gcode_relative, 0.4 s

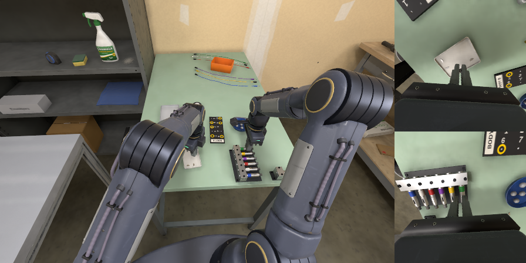R 454 -354 51, -1 1 -100, 98 -22 -1, 8. L 488 -119 40, 0 0 -100, 76 -66 0, 4. Base. Camera 50 -22 668, 65 -17 -74, -25 -97 0

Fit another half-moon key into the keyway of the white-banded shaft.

T1 G91 G1 X1.5 Y26.4 Z28.8 A6.0 B5.3 C-13.4 S10.0
T2 G91 G1 X-0.2 Y1.8 Z8.0 A-8.1 B-4.0 C-11.8 S6.0
